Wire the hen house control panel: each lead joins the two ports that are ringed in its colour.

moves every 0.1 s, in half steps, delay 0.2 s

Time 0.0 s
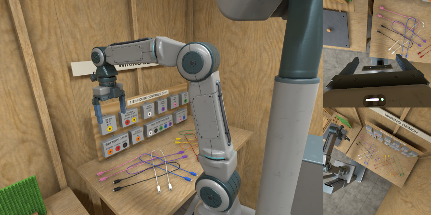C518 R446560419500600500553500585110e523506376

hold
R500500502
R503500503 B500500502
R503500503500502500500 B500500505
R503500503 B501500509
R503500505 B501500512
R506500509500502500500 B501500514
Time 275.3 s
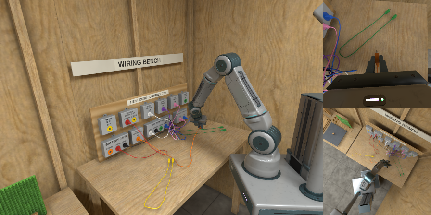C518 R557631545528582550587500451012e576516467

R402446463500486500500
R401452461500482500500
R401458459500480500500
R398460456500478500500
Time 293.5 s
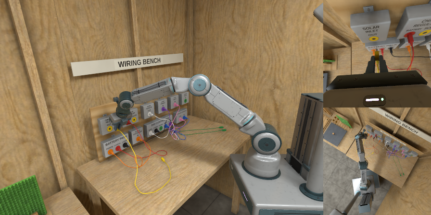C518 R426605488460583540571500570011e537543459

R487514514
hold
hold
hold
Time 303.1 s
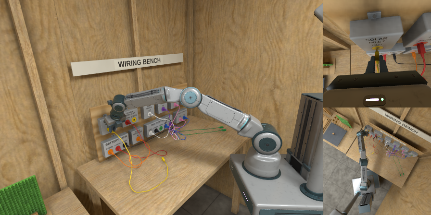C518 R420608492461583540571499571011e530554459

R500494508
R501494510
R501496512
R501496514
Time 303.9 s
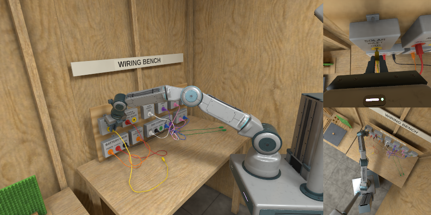C518 R420607493461583539570499571011e531552460

R501502514
hold
R501506514
hold
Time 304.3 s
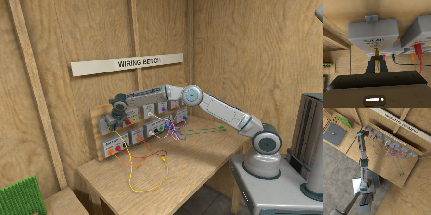C518 R421607493460583539570500571011e531552461

R499508513
R496506509
R496508507
R496508507
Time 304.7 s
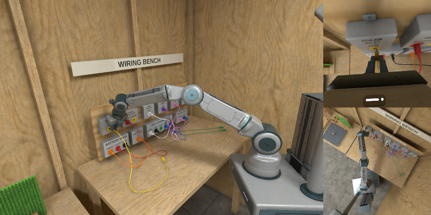C518 R421608494461583540570500571011e532551461

R496508507
R493508506
R493508506
R493508504
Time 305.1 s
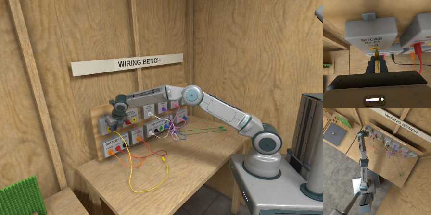C518 R421609494461583540571499571011e531552461

hold
R493504504
R492502502
hold
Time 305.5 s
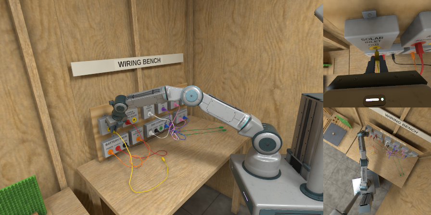C518 R421609493461583540571499570011e531552460

R490502502
R492502502
R492500500
R492498500
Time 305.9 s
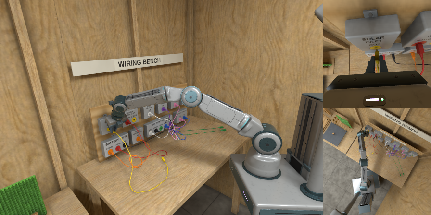C518 R421610493462583540571499570011e530553460

R492498502
R492498502
R492498502
R492496500
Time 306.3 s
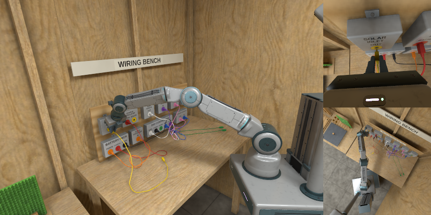C518 R420610492462583540571499570011e530554460

R492496502
R494496501
R495496503
R495494503
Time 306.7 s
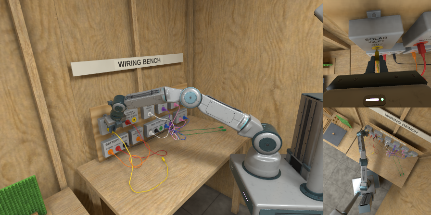C518 R420609492462583540571499570011e530554459

R495494503
R495494505
R497494505
hold
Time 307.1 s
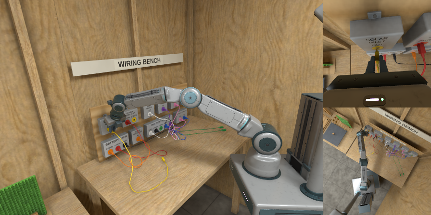C518 R420609492461583540571499571011e530554459

R498494507
R498494507
R498492509
R498494509
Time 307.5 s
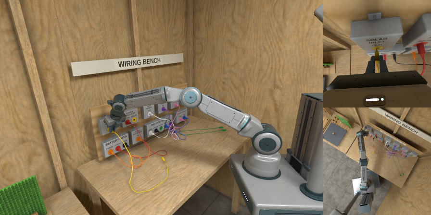C518 R420608492461583540571499571011e530554459

hold
R501496510
R501494510
R501496510
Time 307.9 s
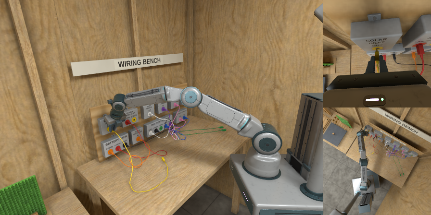C518 R420608492461583539570499571011e530553460

R501498510
R501498510
R501498512
R499500513
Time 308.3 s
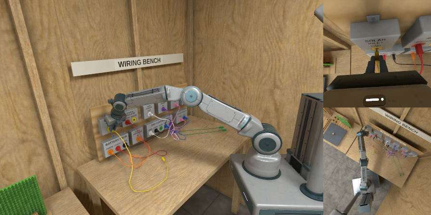C518 R420607493461583540570499571011e531552460

R501502512
hold
R501502512
R501504512
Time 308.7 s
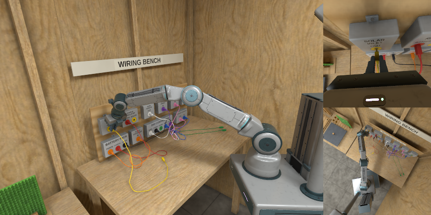C518 R421607493460583540570500571011e531552460

R501506512
R501508512
hold
R498506509
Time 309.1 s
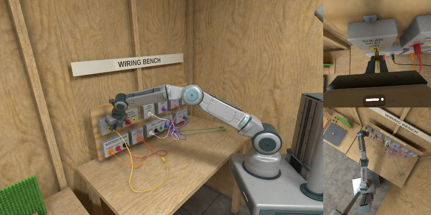C518 R421608494460583540570499571011e532551460

R496506507
hold
R496506507
R496508507
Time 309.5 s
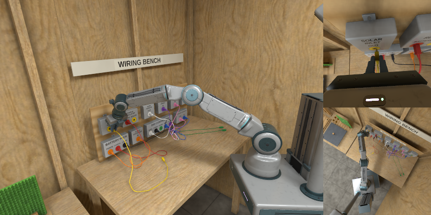C518 R421608494461583540571499571011e532551460

hold
R495508505
hold
R495508505
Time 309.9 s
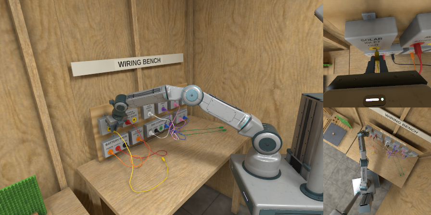C518 R421609494461583540571499571011e531551460

hold
R495506505
R493504504
R493506504
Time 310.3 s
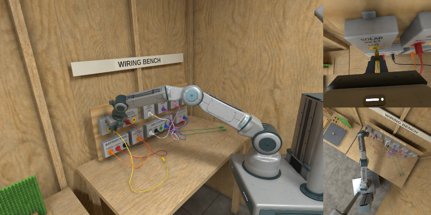C518 R421609494461583540571499571011e531552460

hold
R495502503
R493502504
R492502502
hold
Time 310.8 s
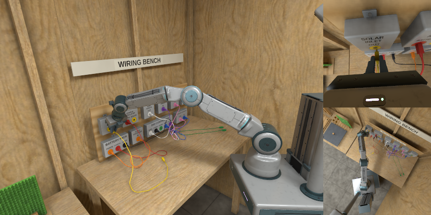C518 R421610493461583540571499571011e531552460

R492502500
R492500502
R492500502
R492498502
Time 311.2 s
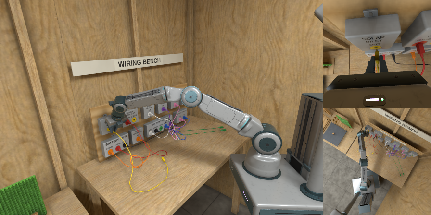C518 R421610493461583540571499570011e530553460

R492498500
R492498500
R492498500
R492496502
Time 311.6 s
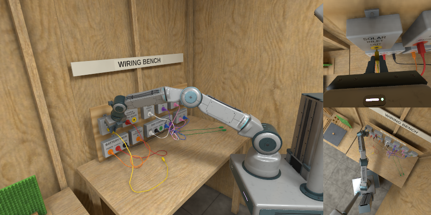C518 R420610492462583540571499570011e530553459

hold
R495496503
hold
R495494503
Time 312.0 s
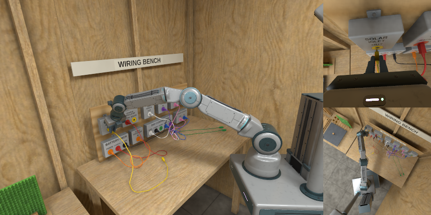C518 R420609492462583540571499570011e530554459

hold
R495494503
R495494503
R495494505
hold
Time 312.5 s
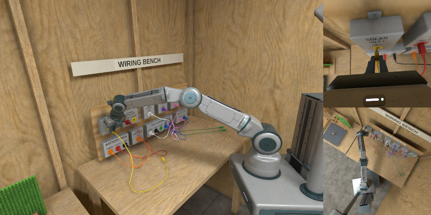C518 R419609492461583540571499571011e530554459

R498494507
hold
R498492507
R498494507
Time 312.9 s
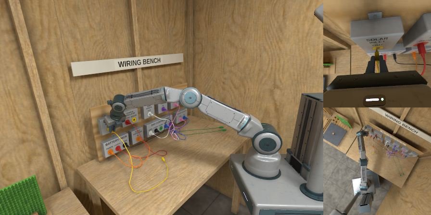C518 R419608492461583540571499571011e530554459

R498494509
R498494509
R498494509
R501494510
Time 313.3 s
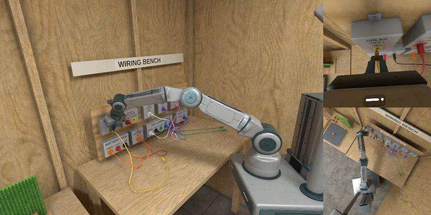C518 R420608492461583539570499571011e530553459

hold
R501496510
R499498511
R499498511
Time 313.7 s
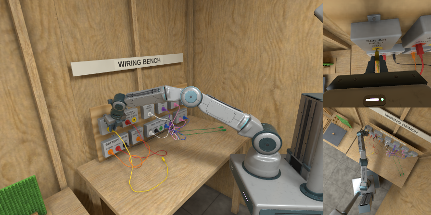C518 R420607492461583539570499571011e530553459

R501498512
R501500512
R501500514
R501502512
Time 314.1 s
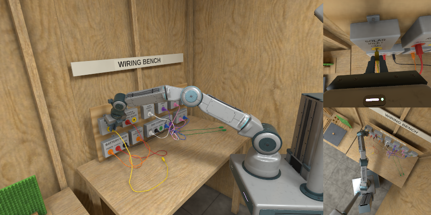C518 R420607493461583539570500571011e531552460

hold
hold
R503504514
R506504515
hold
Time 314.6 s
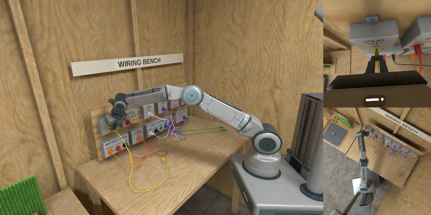C518 R420607493460583540570500571011e531552460

hold
hold
hold
R503502503
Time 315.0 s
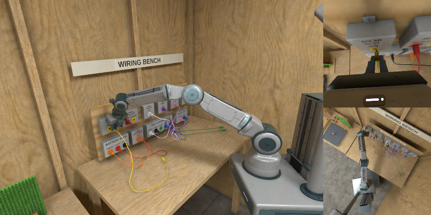C518 R421607494461583540570499571011e532551460

R509502496
R507500488503500503500
R501496481
R499498486
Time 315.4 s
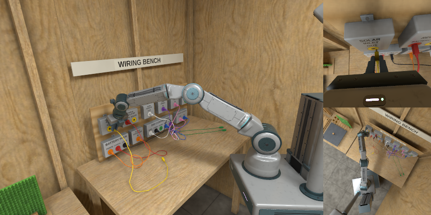C518 R422608494460582541571499571011e533549460

R498500492
hold
hold
R500500500
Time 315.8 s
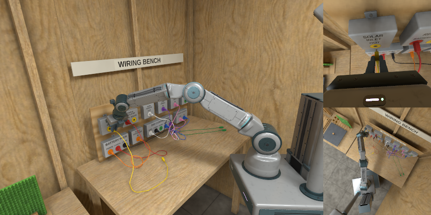C518 R422607491459582541571499571011e533548459

R500500502503502503500
R500498502508506508500
R497496503509506510500
R493496504
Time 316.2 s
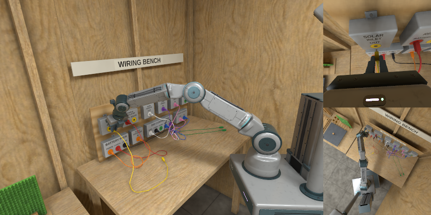C518 R422607491458580544572500570011e534546458

R492498510
R492500510
R492500508
R492500508
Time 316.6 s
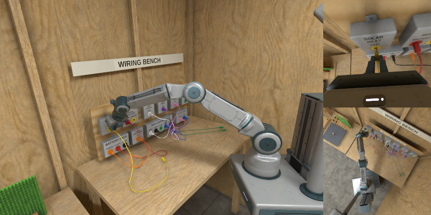C518 R421607493457578546573500569011e533547457

R492500508
R491500513
R487500514
R486500518502500501500
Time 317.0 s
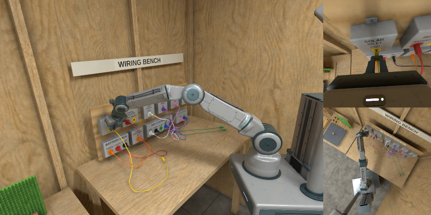C518 R420607493457578545573500569012e532549457

R485500520
R483500523
R480500526
R482500525
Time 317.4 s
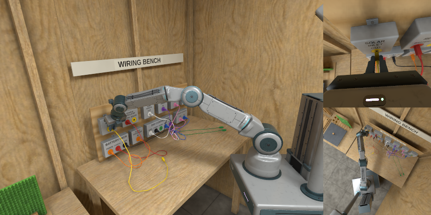C518 R419607494458579545573500569012e530552458

R499502504500500502500 B500500500
hold
hold
hold
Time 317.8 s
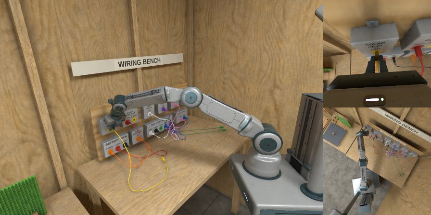C518 R419607494458579545573500569011e531551458

hold
hold
R501500504503500503500
R502500501
R505500503
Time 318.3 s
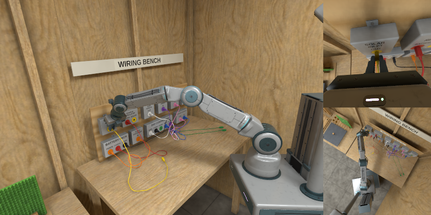C518 R419607494458579545573500569011e531551458

hold
R504498501501502498500
hold
hold
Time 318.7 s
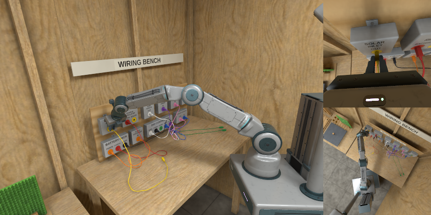C518 R419607494456577545572501569011e532550458

hold
R502498500500500500500
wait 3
R502498500500500500519
hold
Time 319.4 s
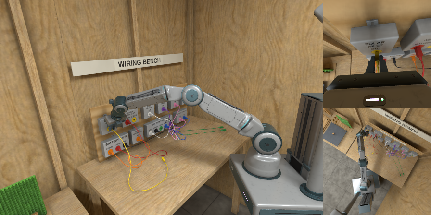C518 R419607494456577546572500569011e531550457

hold
hold
R501496498
R509480494
R521462484500502500500
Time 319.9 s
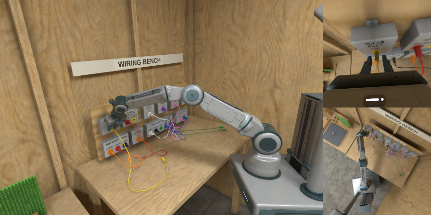C518 R419606494456577546572500569030e532550457

R537450468
R558458461500504498500
R581488469498508499500
R599520485498514499500
